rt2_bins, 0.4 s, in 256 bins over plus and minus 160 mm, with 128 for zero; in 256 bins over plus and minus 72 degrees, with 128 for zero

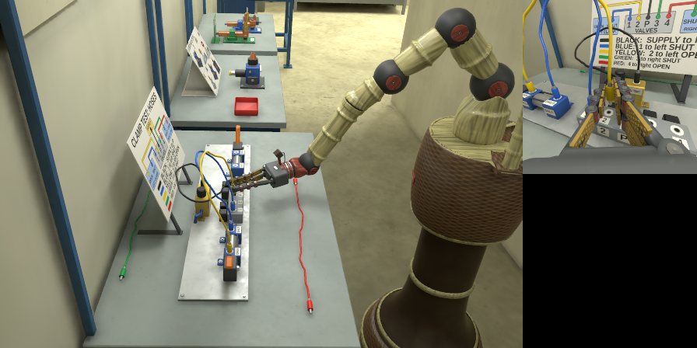R 816 197 968, 84 52 -13, 53 -85 2, 14. Base. Camera 520 1502 1880, 13 -83 -54, -98 -18 3

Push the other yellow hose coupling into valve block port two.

0 126 129 116 132 124 128 254 128 128 128
